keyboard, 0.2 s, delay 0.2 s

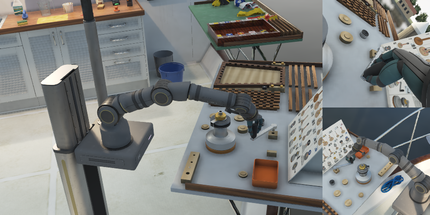R 328 904 1378, 0 100 0, 74 0 67, 20, tips 13 22 104, 20 55 105, 5 55 105. Base. Camera 1003, -4 48 88, 100 8 0

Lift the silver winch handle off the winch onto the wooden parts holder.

> f9 x15
